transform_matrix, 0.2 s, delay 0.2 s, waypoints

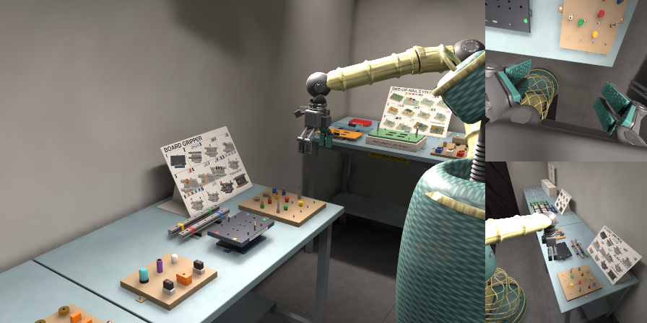R 669 -224 284, 0 0 -100, 0 -100 0, 112. Base. Camera -265 1102 783, 66 -68 -32, -71 -70 0
matrix: 1.000 0.000 0.001 0.669 0.000 -1.000 0.000 -0.224 0.001 0.000 -1.000 0.284; gripper: 0.112
base: 0.000 0.000 0.000

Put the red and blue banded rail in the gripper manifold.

base: 0.011 0.000 0.009
